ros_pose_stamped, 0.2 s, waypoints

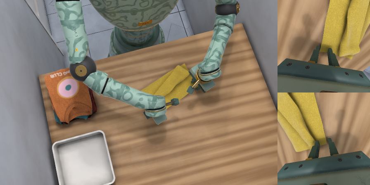R 491 -52 33, -4 4 -100, 96 29 -3, 29. L 415 162 31, -2 -6 -100, -95 -32 4, 27. Base. Camera 703 -166 1302, -24 6 -97, 26 96 -1
right_pose: {position: {x: 0.4907, y: -0.0523, z: 0.0328}, orientation: {x: -0.597, y: -0.802, z: -0.003, w: 0.028}}
right_gripper: {position: 0.0286}
left_pose: {position: {x: 0.4146, y: 0.1620, z: 0.0307}, orientation: {x: 0.812, y: -0.583, z: 0.009, w: 0.032}}
left_gripper: {position: 0.0274}
base: {forward: 0.0000, left: 0.0000, turn_left: 0.000}

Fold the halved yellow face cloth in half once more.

right_pose: {position: {x: 0.4884, y: -0.0528, z: 0.0238}, orientation: {x: -0.597, y: -0.802, z: 0.001, w: 0.031}}
left_pose: {position: {x: 0.4157, y: 0.1614, z: 0.0218}, orientation: {x: 0.812, y: -0.582, z: 0.008, w: 0.028}}
base: {forward: 0.0000, left: -0.0001, turn_left: 0.000}
